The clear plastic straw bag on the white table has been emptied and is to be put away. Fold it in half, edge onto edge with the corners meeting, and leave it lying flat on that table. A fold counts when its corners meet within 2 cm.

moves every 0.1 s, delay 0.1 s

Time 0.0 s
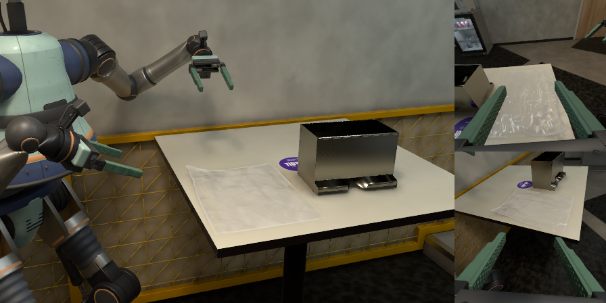C520 R444596495563549561561518423080e357618453 L489578595529539412405498468080e412591657

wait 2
L500501499501501499500
L500503496502503497500
L500505494504504494500
L500507492505506492500
L499508490506508490500
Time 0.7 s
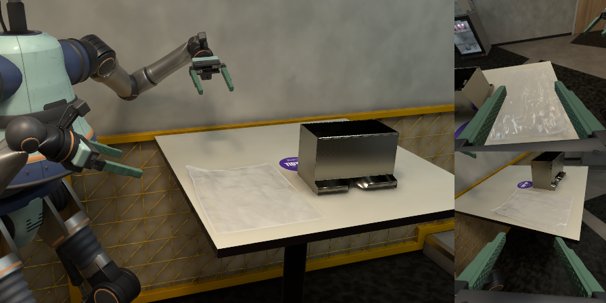C520 R444596495563548561561518423080e357618453 L489580593527541413404505473080e412591657

L499510489508509488500e509502497
L499512487509511486500e510503496
L498513485510514484500e511501497
L497515484512516482500e512500497
L497516484513517480500e513500497
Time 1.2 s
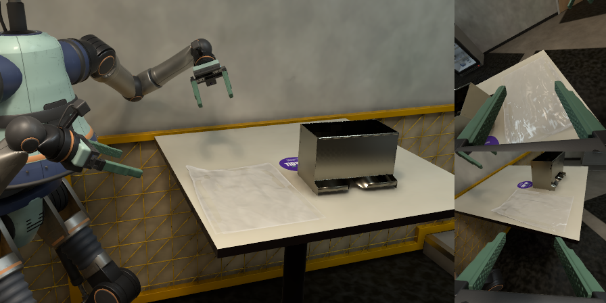C520 R444596495563548561561518423080e357618453 L488586586519549415405533497080e417592656

L497517484513519478500e513499497
L497518483513522477500e514498497
L496518483514524476500e515498496
L495518484515526474500e515498496
L495519486515528473500e515497496
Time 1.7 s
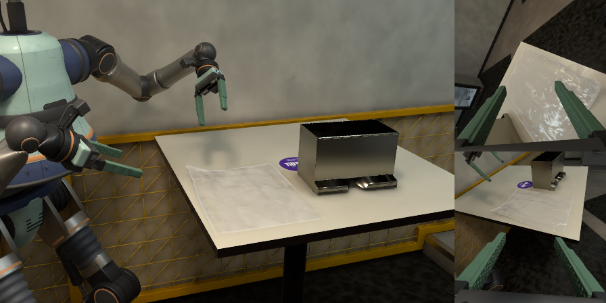C520 R444596495563548561561518423080e357618453 L486595577511563423435563543080e424591654

L495519488515530473500e515496496
L496519489515532472500e516495496
L496518491515534472500e516493496
L496518493516536473500e515493496
L497518496516537473500e515492495
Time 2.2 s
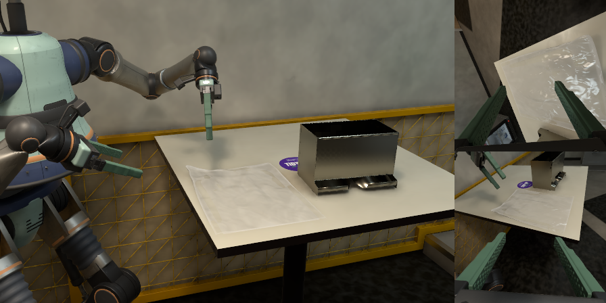C520 R444596495563549561561518423080e357618453 L484606571506579439508560579080e433589652

L498517499516537474500e513492497
L499516501517538475500e513490497
L500514503517539477500e513490497
L501513505518539478500e512490497
L502512506518539480500e511490498
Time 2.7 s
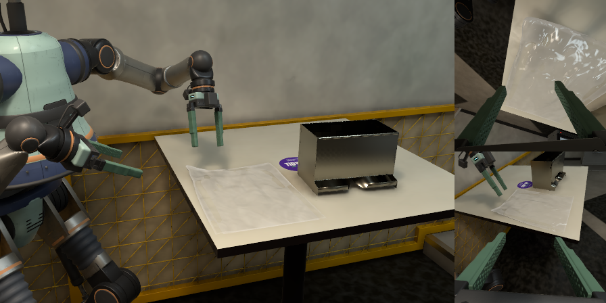C520 R444596495563548561561518423080e357618453 L483614571509592462580516558080e440584650

L503510508518539482500
L503509509518538483500
L504507510518537485500
L504506511519535487500e506490501
L505505512519534488500e505488502
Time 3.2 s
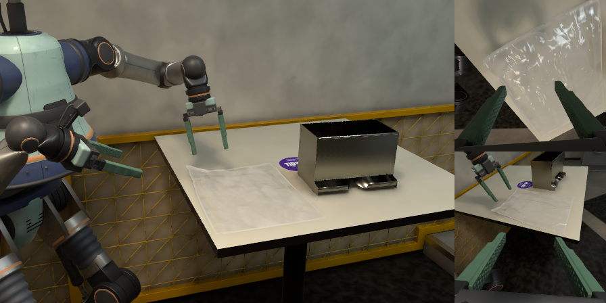C520 R444596495563548561561518423080e357618453 L485619576520597484597478490080e445579649

L505504512518532490500e504489501
L505502512517530492500e503491501
L504501512517528493500e503492500
L504501511516525494500e503492500
L504500510515523495500e502493501
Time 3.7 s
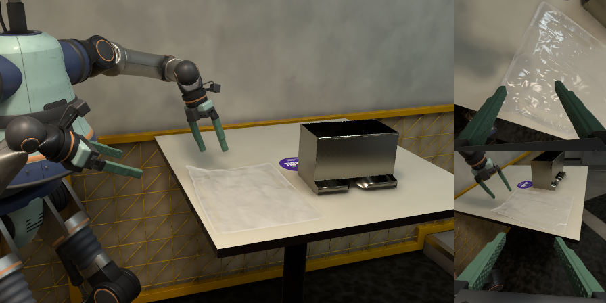C520 R444596495563548561561518423080e357618453 L487621582532595501570477432080e447573650

L504500510514520496500e501495501
L503500509512518497500e500494501
L502500508511515498500e501494501
L502499507510513498500
L502499505508510499500
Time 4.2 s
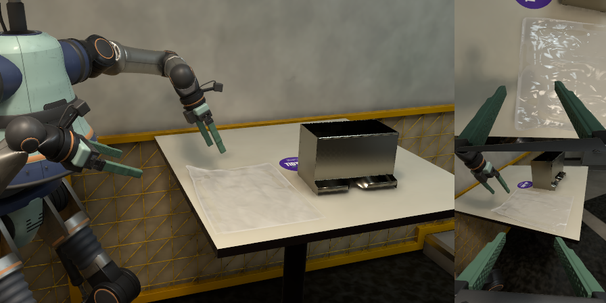C520 R444596495563548561561518423080e357618453 L489621587539591511541493409080e448570650

L501499504506508499500
L501500503504505499500
L501500502502503500500
hold
hold
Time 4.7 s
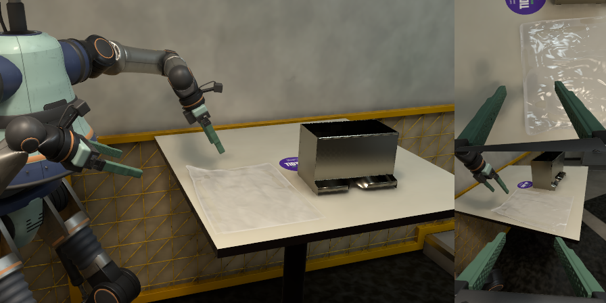C520 R444596495563548561561518423080e357618453 L490621589542590513530500405080e448569650

R502502502500500500489
R514511512498501499500
R528520524497501498478
R534524529496501497500
R534525529496501497484
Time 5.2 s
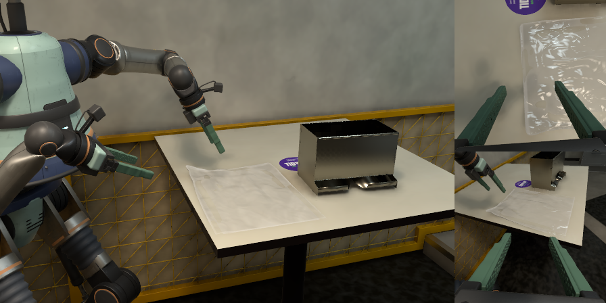C520 R452602502564549559561515422058e360620456 L490621589542590513530500405080e448569650

R534526529496502497500e517507526
R535525529495502497486e518506527
R534525530495502497500 L500500500
R534525529496501497487
R534526529496501497500
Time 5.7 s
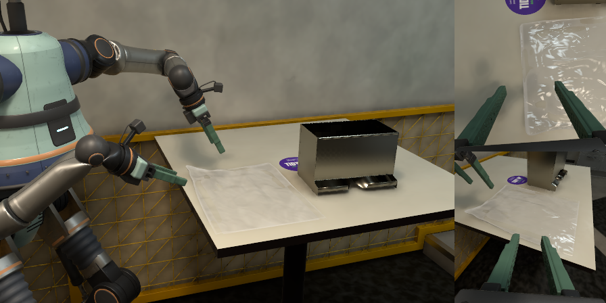C520 R470615518568550554560505420031e370623469 L490621589542590513530500405080e448569650

R532524527496502497500
R520514517
hold
hold
hold
hold
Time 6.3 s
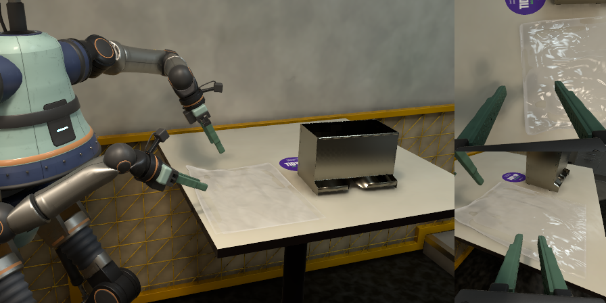C520 R481623527570550551558500419024e377623478 L490621589542590513530500405080e448569650

Re503497489
Re505493477
Re507489471
R501501500e508487473 L499501500500500500485
R508507504e511489483 L495509503500500501500
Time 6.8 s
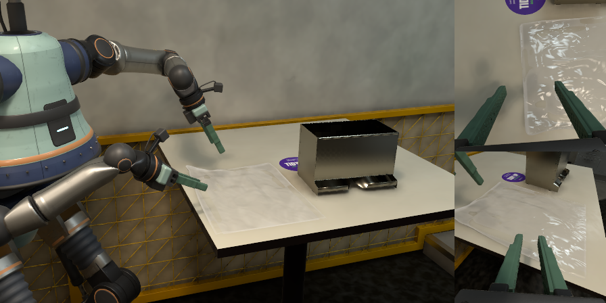C520 R481623527570550550558500419024e378620470 L490621589542590513530500405080e448569650

R515514508e512494498 L489519506499500503473
R518517511e512497509 L486524507498500505500
R517518512 L487524508498500505500
R511520507 L494523506
R504521502 L500523503
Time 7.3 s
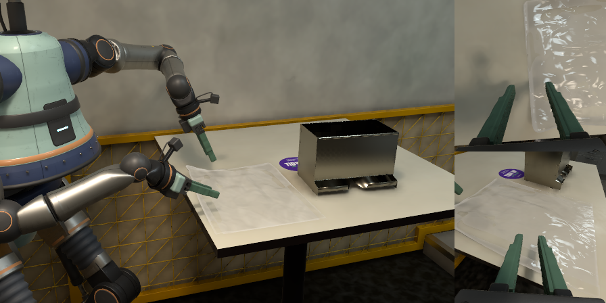C520 R489631532570550551558500419024e384617469 L484631592536593511530500405049e445566653

R501519500 L502520500
R500515500 L501516499
R500511500 L500511500
R500508500 L500508500
R499505500
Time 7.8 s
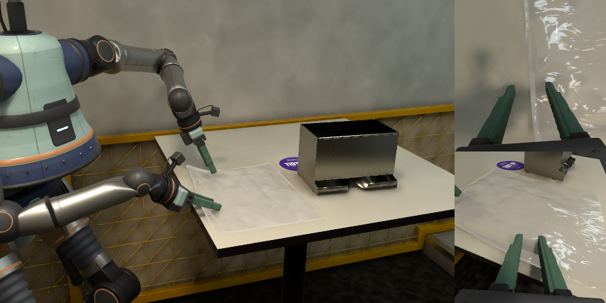C520 R489639532571549551558500419024e383618470 L485640592536593511530500405049e444569653

hold
R499505499499501501497
R499505499499501502496
R499505500499500502490
R499505499499500501503
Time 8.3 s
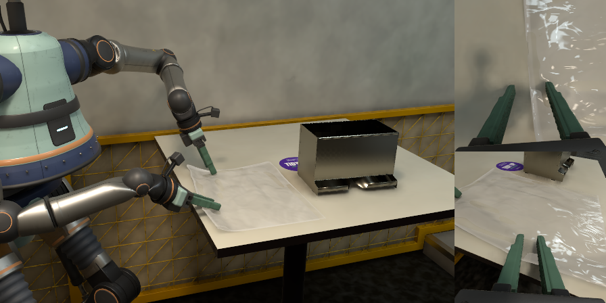C520 R489639532571549550558500418017e383618471 L484640592536593511530500405049e444569653

hold
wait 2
L500501500
L500504500
L500506500
L500507500
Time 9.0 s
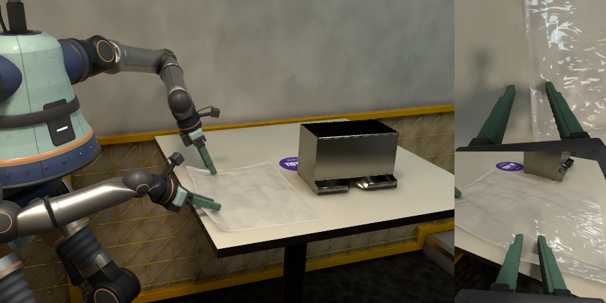C520 R489639532571549550558499418023e383618471 L485640592536592511530499405049e444569653

R500505500
hold
hold
L500506501501500502491
L500505499
L501504496501500501482
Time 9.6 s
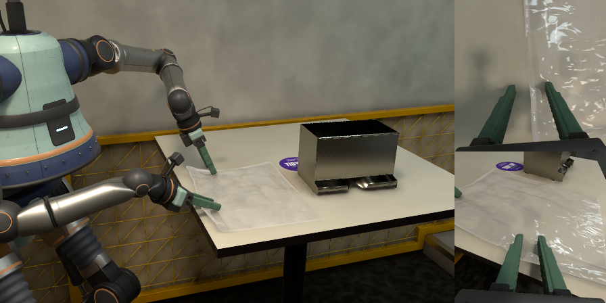C520 R489639532571549550558499418023e383618471 L485640592537593510530499405043e444569653

L501504496
L501504496501500501488
L502504495
L502504496501500501490
L502504495501500501490
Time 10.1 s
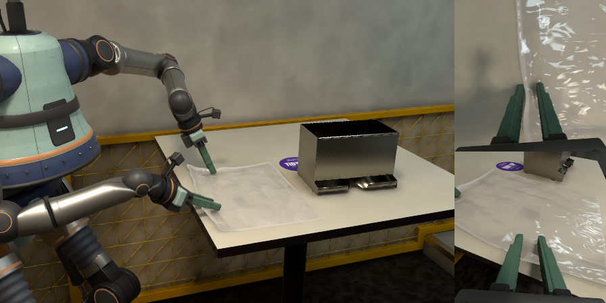C520 R489639532571549550558499418023e383618471 L486640589536593511530499405016e446573651

L502504496501500501494
L502504495500500501495
L501504495
L501504497500500500500
hold
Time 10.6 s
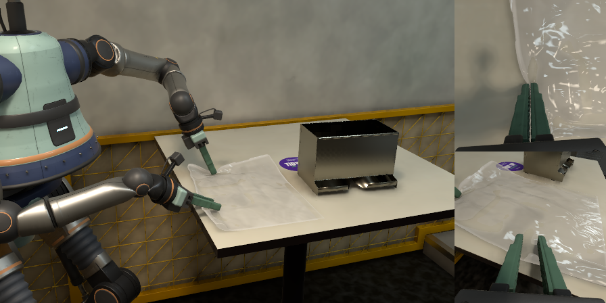C520 R489639532571549550558499418023e383618471 L486640586536593511530500405002e447576649

hold
L500494499
L500483498
L502470496
L503463493
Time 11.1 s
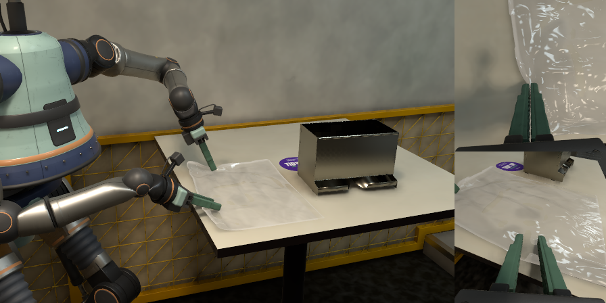C520 R489639532571549550558499418023e383618471 L486635586536593511530500405002e448576648

L504459488
L506457482
L508458476e526506470
L509462472501500501500e531495465
L510467468502500501500e533487461
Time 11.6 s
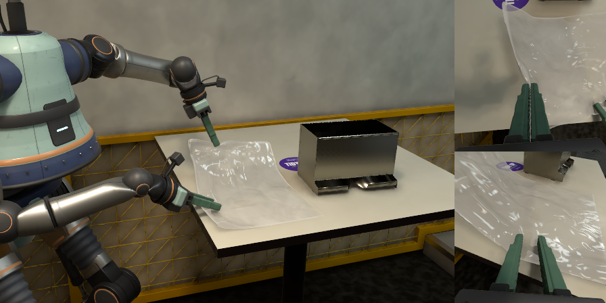C520 R489639532571549550558499418023e383618471 L489613577536593511530500405002e456576640

L511472464503500501500e532477459
L512477461504500501500e529470457
L514480459505499501500e525467454
L515487456506500501500e520473450
L515493454506500502500e515475446
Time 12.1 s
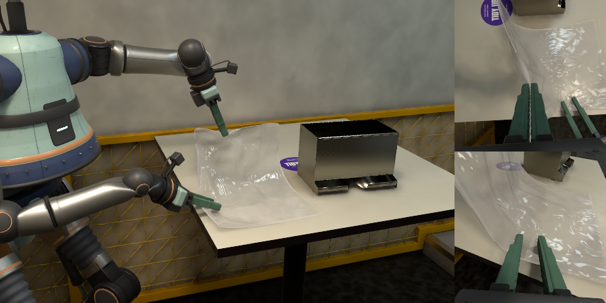C520 R489639532571549550558499418023e383618471 L496600556533592519530508405002e472564617

Re501499499 L514501455506500502500e509475448
Re500496498 L514506455506500502500e504474448
L513512457506501502500e499477447
L512517461505501501500e495483451
L509512476503500500500e495490469
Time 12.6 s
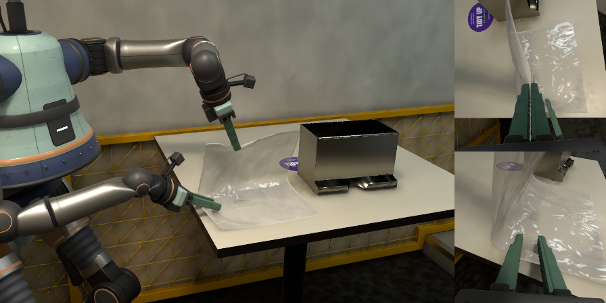C520 R489639532571549550558499418024e383618470 L503602532529591531529522407002e477550588

L504506491e498497488
hold
hold
L500501500
hold
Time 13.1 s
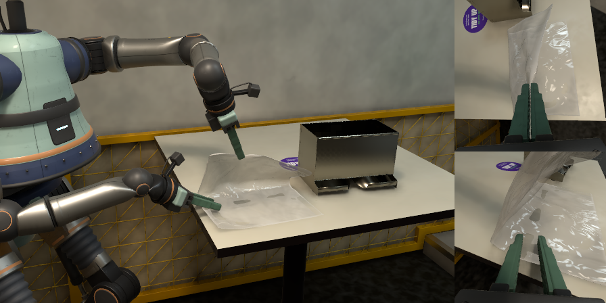C520 R489639532571549550558499418024e383617470 L505605528530590532530523407002e475548580

hold
hold
hold
hold
hold
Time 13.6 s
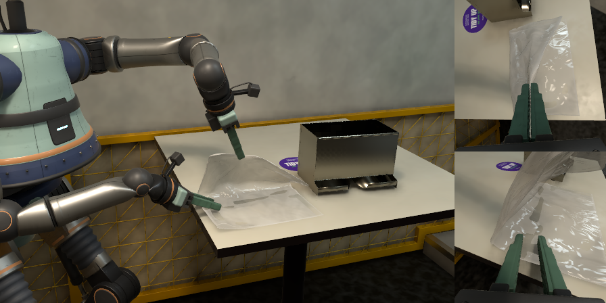C520 R489639532571549550558499418024e383617470 L505605528530590532530523407002e475548580

hold
hold
hold
hold
hold
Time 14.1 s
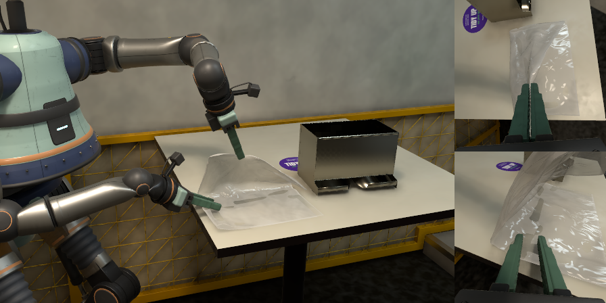C520 R489639532571549550558499418024e383617470 L505605528530590532529523407002e475548580

hold
hold
hold
hold
hold
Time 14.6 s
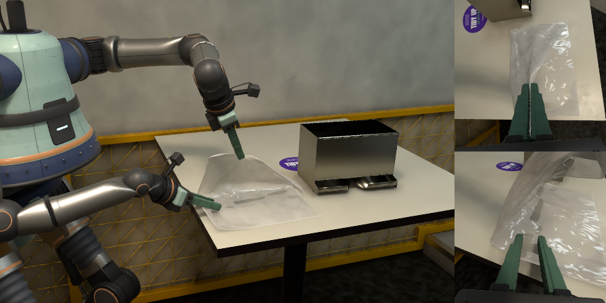C520 R489639532571549550558499418024e383617470 L505605528530590532530523407002e475548580

hold
hold
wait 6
L504512490502500501500
L508524480504500502500
L509531477505499502500
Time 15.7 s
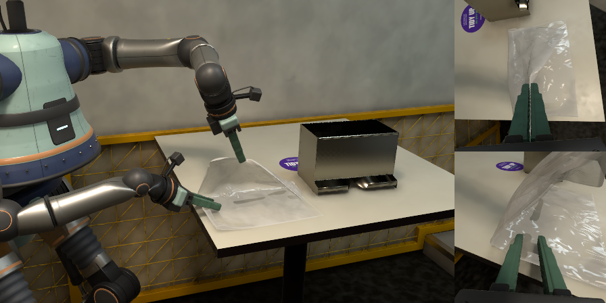C520 R489639532571549550558499418024e383617470 L506608525528590534529525408002e475549577

L509533481504499501500
L507535485
L506536488501500500500
L504535492
L503533494
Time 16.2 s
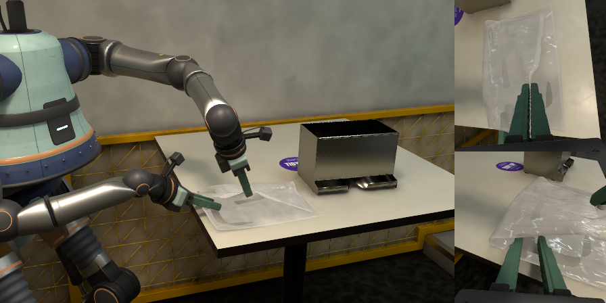C520 R489639532571549550558499418024e383617470 L509626517526588539530531410002e469559560

L503529496500500499500
L502524497
L501518499
L501512500
hold
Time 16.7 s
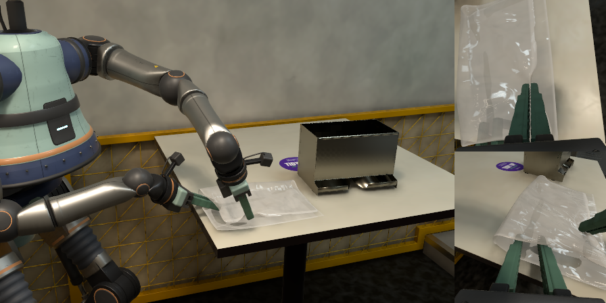C520 R489639532571549550558499418024e383617470 L510639516527588539530531410002e464568555

L500502499
hold
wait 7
L500497498
L500493496499500500500
L500494493498500500500
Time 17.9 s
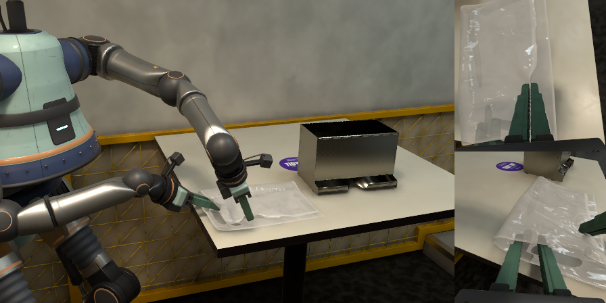C520 R489639532571549550558499418024e383617470 L510639515527588539530531410002e464568554

L500499491497500500500
L500505493
L501508498
L501506500
hold
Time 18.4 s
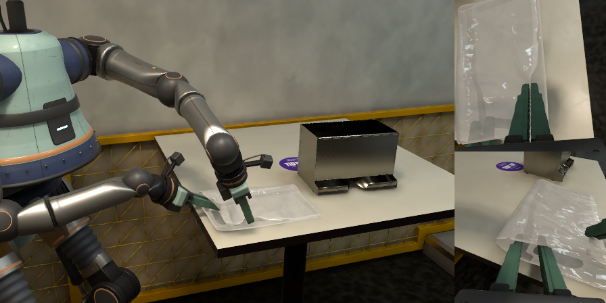C520 R489639532571549550558499418024e383617470 L510640512527589536530528409002e463568552

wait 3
R499500499
R497496498
R490495493500500501500 L500501500
R481496487
R473496481
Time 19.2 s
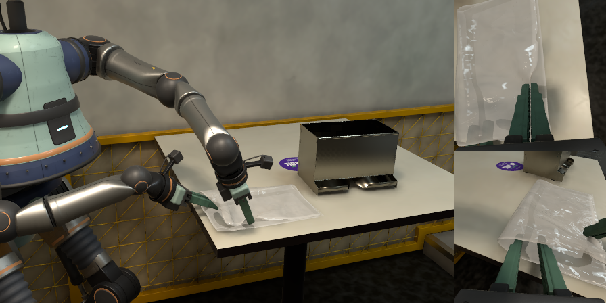C520 R487638531571550550558500418024e382617469 L510640512527589536530528409002e463569552

R471493479
R478483484
R490474495
R509477514499499502500
R525486532498498503500
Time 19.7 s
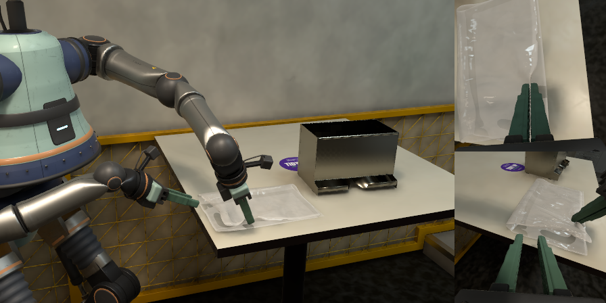C520 R476630523571550550558500418024e372618460 L510640512527589536530528409002e463569552

R532498541497498504500
R529509539497499504500
R518520525
R507527508
R501527499
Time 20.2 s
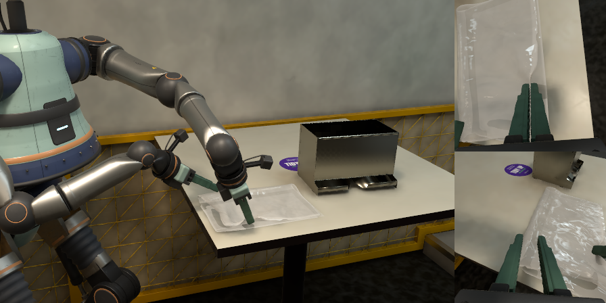C520 R489631540567556549560500420024e389615475 L510640512527589536530528409002e463569552

R500520499 L500501500500500500510
R499512500 L500499501
L499497503500500500519
L499496504
L499495504500500500514
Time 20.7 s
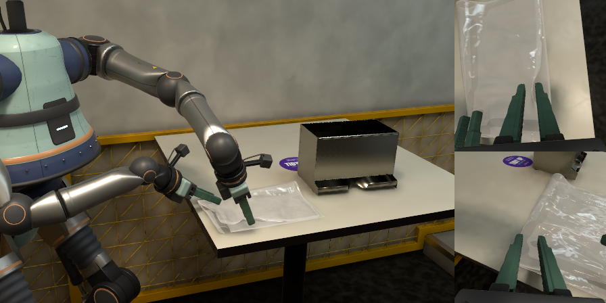C520 R489639540567555550560500420024e387616475 L510639512527589536530528409020e464568553

L500493502
L500489500e504490502
L500478499
L502469501499500499500
L509471512496500496500
